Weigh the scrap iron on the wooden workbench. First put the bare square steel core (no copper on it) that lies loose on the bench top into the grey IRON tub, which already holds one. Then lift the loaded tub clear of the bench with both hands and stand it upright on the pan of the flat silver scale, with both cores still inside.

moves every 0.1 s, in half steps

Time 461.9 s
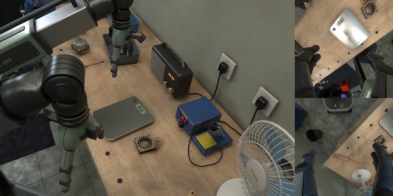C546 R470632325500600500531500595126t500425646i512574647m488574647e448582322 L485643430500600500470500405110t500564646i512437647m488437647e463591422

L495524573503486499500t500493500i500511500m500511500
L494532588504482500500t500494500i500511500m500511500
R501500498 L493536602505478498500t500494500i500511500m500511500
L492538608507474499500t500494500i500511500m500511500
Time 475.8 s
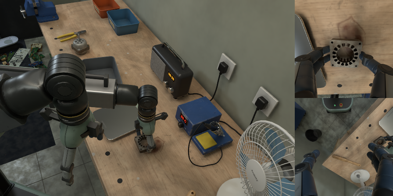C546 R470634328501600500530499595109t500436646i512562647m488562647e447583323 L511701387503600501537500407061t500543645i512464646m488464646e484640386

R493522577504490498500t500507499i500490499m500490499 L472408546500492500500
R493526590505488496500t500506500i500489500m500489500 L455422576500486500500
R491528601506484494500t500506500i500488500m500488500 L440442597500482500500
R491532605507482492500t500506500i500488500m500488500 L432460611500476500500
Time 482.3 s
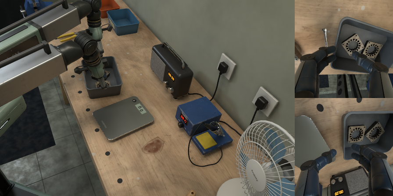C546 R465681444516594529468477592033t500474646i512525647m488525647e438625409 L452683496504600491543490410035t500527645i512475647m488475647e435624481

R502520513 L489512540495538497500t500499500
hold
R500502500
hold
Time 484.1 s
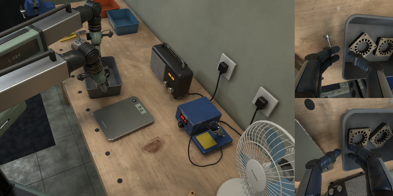C546 R466693448516594529467477592013t500484646i512515647m488515647e439635411 L451693500503599488528487405017t500517645i512483647m488483647e434632487

R497526501t500506500i500494500m500494500 L502522497t500495500i500506500m500505500
Rt500506500i500494500m500494500 Lt500495500i500506500m500505500
Rt500506500i500494500m500494500 Lt500495500i500506500m500506500
Rt500501500i500494500m500494500 Lt500495500i500506500m500506500
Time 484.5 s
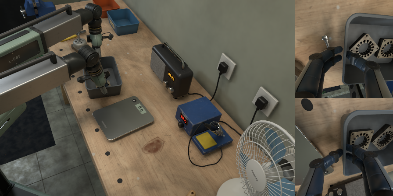C546 R466696448516594529467477592001t500490646i512509647m488508647e439638412 L451696500504599488528488405005t500511646i512490647m488489647e434635486

Rt500504498i500497499m500497499 L499498497t500501500i500506500m500506500
Rt500516492i500489494m500489494 Lt500501500i500505500m500506500
Rt500527484i500481489m500481489 Lt500491496i500506497m500506497
Rt500531479i500477486m500477486 Lt500478489i500515492m500514492
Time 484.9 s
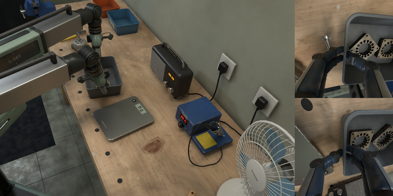C546 R466696448516594529467477592000t500492645i512507646m488506646e439638412 L451696500504599488528488405000t500510645i512494647m488494647e434635486

Rm500478487 Lt500469481i500522486m500522486
Ri500476486m500477487 Lt500470481i500523486
Li500524486m500523487
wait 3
R499494497
hold
hold
R499476497 L499476497
R499454497 L499454497
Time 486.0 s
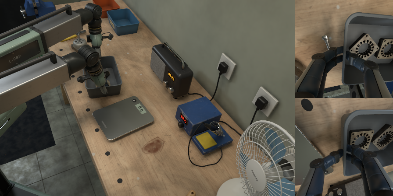C546 R465695448516594529468477592000t500493645i512507646m488506646e438637412 L451695500504599488528488405000t500508645i512495646m488494646e434635486

R502424492 L501424494
R507404483500498500500 L504402484
R521406459500494500500 L513404457500496500500
R538420432500490500500 L523418428500492500500
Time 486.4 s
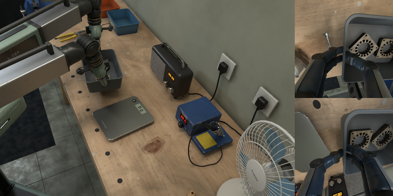C546 R467683446515594529467477591000t500493644i512507646m488506646e439627410 L452683498504599488529488405000t500508645i512495646m488494646e435624484

R554448409502488501500 L531446400500488500500
R562472395502486501500t500528482 L535470384500486500500
R567486391502484501500 L536486376500484500500
R568494387500482500500 L535494373498482499500
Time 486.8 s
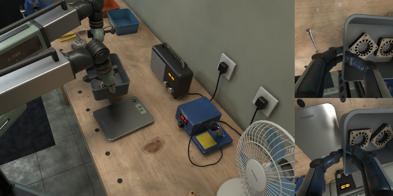C546 R476677430513594531460476589000t500493644i512507646m488506646e448621396 L457677481504599489535488407000t500508644i512494646m488494646e437619469

R570496388500480500500 L535494373498480499500
R568498387500480500500 L536496371498480499500
R568498389500480500500 L536496371500482500500
R568500389500482500500 L538498372500484500500
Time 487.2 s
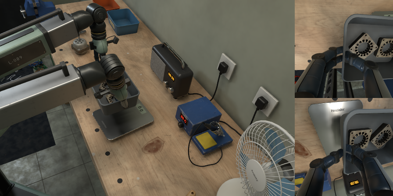C546 R487677413510594532451476584000t500493644i512507646m488506646e459621380 L463677461506599490545488412000t500508644i512494646m488494646e440620451

R563508393500484500500 L538506377500486500500
R557518399500486500500 L537516385498488499500
R543534421 L527530412498490499500
R528540447 L518538439
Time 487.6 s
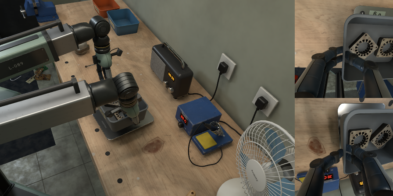C546 R496679396507594533444476580000t500493644i512507646m488506646e469624366 L468680443506599490552488415000t500508644i512494646m488494646e443622436

R514532471 L510530466
R503518486
hold
hold
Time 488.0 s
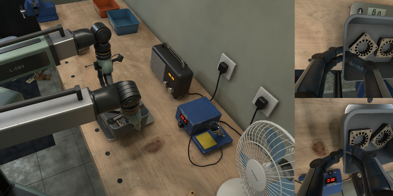C546 R498684393507594533444477579000t500493644i512507646m488506646e471627363 L470684439507599490553488416000t500508644i512494646m488494646e444626433

hold
hold
R500510500 L499506497499500502500
R500522500502500501500i500475485m500476485 L501518498
R500528500 L501524498501500503500
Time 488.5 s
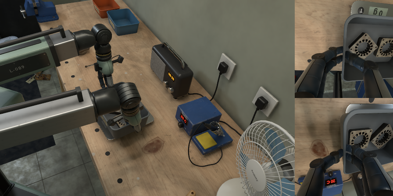C546 R498686393507594533444476579000t500493644i512507646m488506646e471629363 L470686439506599490553488416000t500508644i512494646m488494646e444627433

R498528499501500503500 L501522498
R498520499501500503500 L499516497
R498514499 L499510497
R498506499 L499504497500502500500
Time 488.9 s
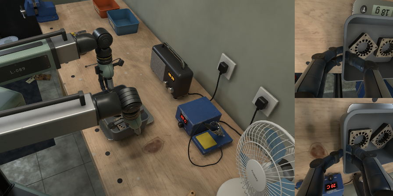C546 R498690393506594533444475579000t500493644i512507646m488506646e472633363 L470689439505599490553489416000t500508644i512494646m488494646e445630433

hold
hold
hold
R498498499t500522488i500481490m500481490 L499496497t500477487i500519490m500518491
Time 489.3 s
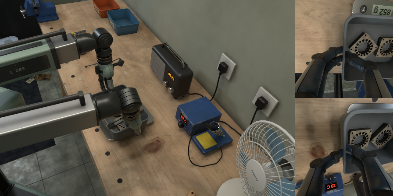C546 R498690393506594533444475579000t500493644i512507646m488506646e472633363 L470689439505599490552489416000t500508644i512494646m488494646e445630433

R498490499t500508497i500493497m500493497 L499490497t500492496i500507497m500506497
R498476496t500499500i500501500m500501500 L498476499t500501500i500499500m500499500
R496458491t500497500i500503500m500503500 L497456501t500503500i500497500m500497500
R494430483t500496499i500505499m500505499 L492428502t500505500i500496500m500496500
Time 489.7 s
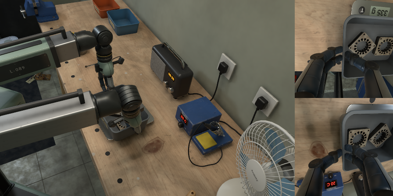C546 R498686392505594533444475579002t500489645i512509646m488508646e472631363 L470686439505599490552489416002t500510645i512491647m488491647e445628433

R489412471t500484499i500517500m500517500 L480408503t500518500i500482499m500483499
R479404456t500475500i500523501m500524501 L460402502t500523501i500475500m500475500
R471408442t500481501 L439408502i500480500m500480500
R466422439i500511500m500511500 L431424500
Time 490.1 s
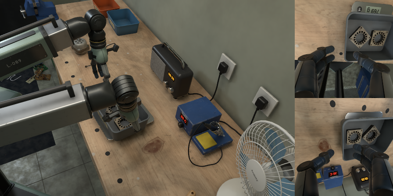C546 R495672386506594533444475579046t500467645i512530647m488530647e469619357 L463671440505599490552489415046t500532646i512469647m488469646e441616433

R467438445 L436440500
R478462462 L454462499i500499500
hold
R496492491
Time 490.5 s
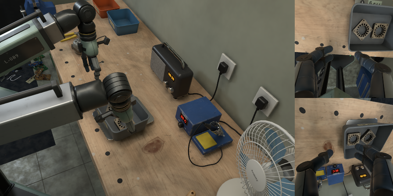C546 R491666380506594533444475579049t500466646i512533647m488533647e465612351 L456665440505599490552489415050t500534646i512467647m488467646e433611433

hold
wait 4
R498500499 L501500498
hold
hold
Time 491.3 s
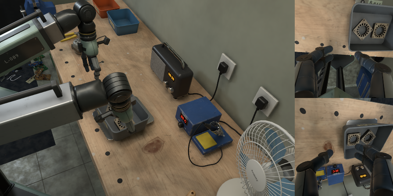C546 R491666380505594533444475579049t500466646i512533647m488533647e464612351 L456665440505599490552489416050t500534646i512467647m488467646e433611433

R501500498
hold
L498498499
hold
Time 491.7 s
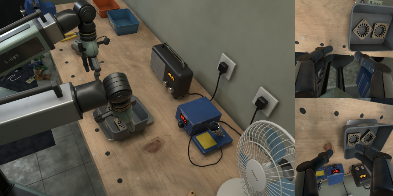C546 R491666380505594533444475579049t500466646i512533647m488533647e465612351 L456665440505599490552489415050t500534646i512467647m488467646e433611433

hold
hold
hold
hold
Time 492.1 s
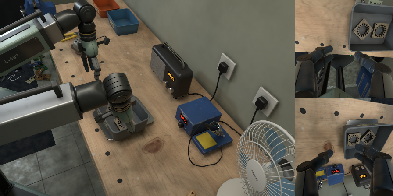C546 R491666380505594533444475579049t500466646i512533647m488533647e465612351 L456665440505599490552489415050t500534646i512467647m488467646e433611433

done
